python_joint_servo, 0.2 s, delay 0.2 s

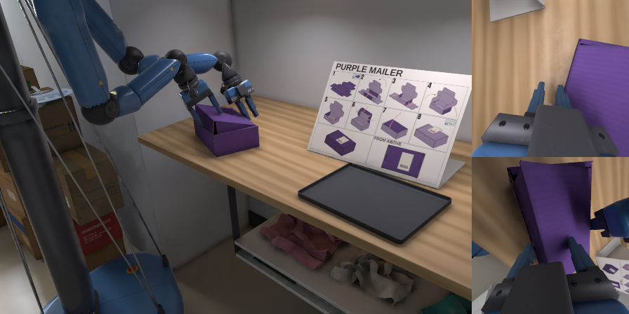R joints -35 1 105 -13 -86 -57, 463 -8 109, 39 1 -92, 92 1 39, 70. L joints -15 24 66 20 -68 -75, 622 -7 77, 28 -40 -87, -96 -12 -25, 25. Torso joints 781. Base. Camera 119 -1275 559, 29 86 -43, 93 -36 -9
right.servo_j([-0.609, 0.021, 1.829, -0.223, -1.510, -0.993])
right.gripper.move(0.070)
left.servo_j([-0.270, 0.416, 1.158, 0.347, -1.188, -1.304])
left.gripper.move(0.025)
torso.move(0.781)
base.move(0.000, 0.000, 0.000)

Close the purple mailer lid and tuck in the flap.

right.servo_j([-0.589, 0.039, 1.746, -0.144, -1.557, -1.008])
left.servo_j([-0.271, 0.413, 1.156, 0.347, -1.183, -1.303])
